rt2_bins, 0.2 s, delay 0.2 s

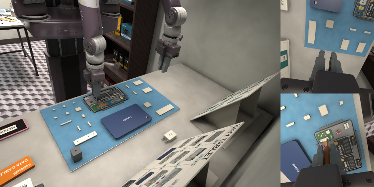R 386 -68 98, 0 0 -100, -98 19 0, 16. L 514 201 217, 0 0 -100, -100 1 0, 14. Base. Camera 932 -361 578, -55 58 -60, 64 75 14

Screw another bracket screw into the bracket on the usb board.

0 128 129 127 128 128 218 231 128 128 128 128 128 128 217 128 128 128
